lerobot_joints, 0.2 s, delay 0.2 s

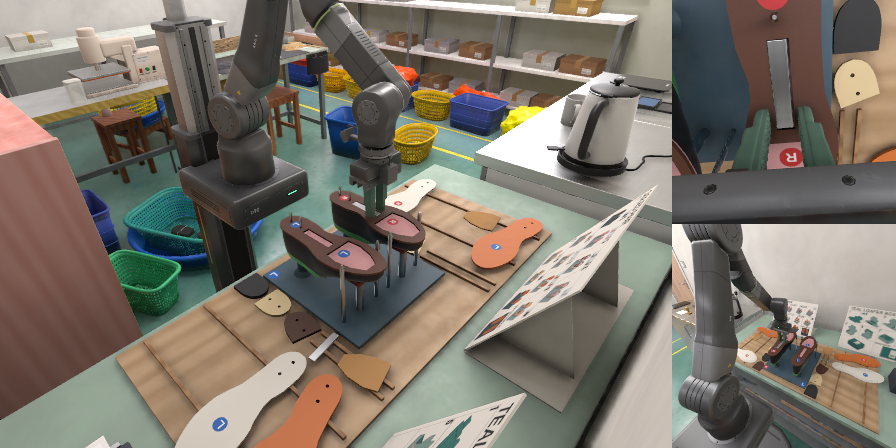R joints -12 35 98 0 47 12, 502 26 161, 0 0 -100, 1 100 0, 23. Torso joints 505. Base. Camera 997 -575 650, -59 58 -56, 71 70 -3
{"j1.pos": -11.8, "j2.pos": 35.0, "j3.pos": 97.9, "j4.pos": 0.1, "j5.pos": 46.8, "j6.pos": 12.3, "grip.pos": 21, "t1.pos": 505.2, "forward.pos": 0.0, "left.pos": 0.0, "turn_left.pos": 0.0}

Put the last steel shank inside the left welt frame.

{"j1.pos": -9.7, "j2.pos": 31.7, "j3.pos": 95.3, "j4.pos": 0.1, "j5.pos": 52.9, "j6.pos": 4.9, "grip.pos": 21, "t1.pos": 505.2, "forward.pos": -0.1, "left.pos": 0.1, "turn_left.pos": 0.0}
